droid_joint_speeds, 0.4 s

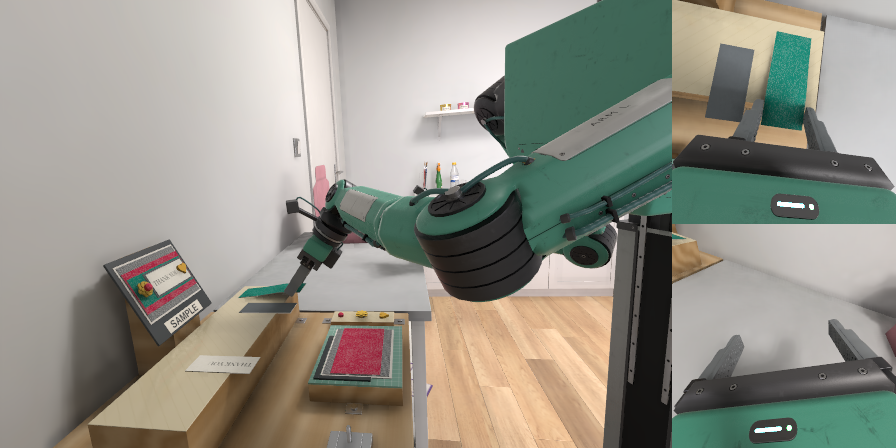R joints -33 -7 60 128 79 -50 101, 289 -541 105, 94 -17 -28, -5 -92 38, 110. L joints 63 -6 -87 82 -151 76 68, 586 -225 91, 55 -22 -80, -37 -93 0, 52. Torso joints 677. Base. Camera 631 518 354, -18 -96 -19, -98 20 -7

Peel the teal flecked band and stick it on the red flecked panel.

[0.00, 0.00, 0.00, 0.01, -0.01, 0.00, 0.01, 0.00, 0.13, 0.31, 0.02, 0.37, 0.28, -0.17, -0.41, 0.56, -0.003, 0.000, 0.000, 0.000]
